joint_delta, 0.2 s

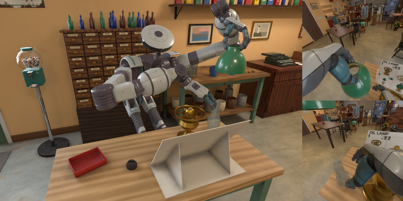R joints 125 44 -78 131 56 -73 108, 649 41 211, 5 54 -84, 100 -10 0, 82, tips 21 6 153, 30 109 155, 6 109 155. L joints 155 48 -71 109 83 -104 95, 676 168 533, 20 -32 -93, -86 -51 0, 55, tips 21 -20 153, 30 -94 155, 5 -95 154. Torso joints 287. Camera 1325 -767 676, -78 48 -41, 52 85 -1

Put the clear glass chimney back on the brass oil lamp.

R496492497495492499503492t500505500i500495500m500495500 L501500500499500500499485t503475496i499517497m500509497
